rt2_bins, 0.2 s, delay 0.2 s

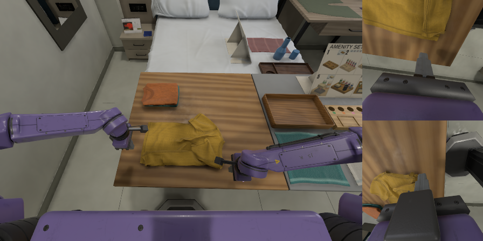R 297 -217 76, 17 0 -98, -98 2 -17, 0. L 392 224 102, 0 0 -100, -100 2 0, 0. Base. Head 0 57. Camera 119 0 737, 54 0 -84, 0 -100 0

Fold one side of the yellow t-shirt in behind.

0 128 128 128 128 128 128 255 128 128 128 128 128 128 254 128 128 128 128 128
